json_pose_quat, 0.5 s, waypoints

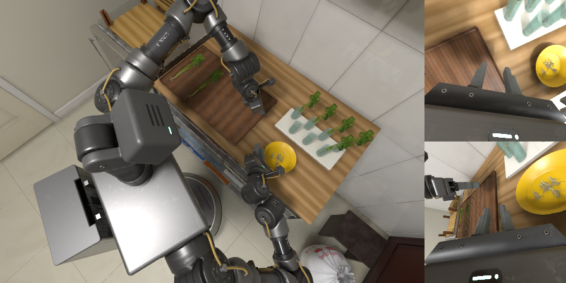R 448 -25 110, 64 64 -43, 33 -73 -60, 22. L 562 131 109, 43 -18 -88, -37 -93 1, 38. Base. Camera 138 -173 919, 18 31 -93, 87 -50 0
{"right": {"position": [0.448, -0.025, 0.110], "rotation": [0.367, -0.846, -0.025, -0.387], "gripper": 0.022}, "left": {"position": [0.562, 0.131, 0.109], "rotation": [0.049, 0.953, -0.183, 0.237], "gripper": 0.038}, "base": [0.000, 0.000, 0.000]}

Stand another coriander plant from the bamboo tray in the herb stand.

{"right": {"position": [0.432, 0.044, 0.115], "rotation": [0.559, -0.758, 0.125, -0.313]}, "left": {"position": [0.502, 0.291, 0.086], "rotation": [0.000, 1.000, -0.019, 0.010], "gripper": 0.037}}
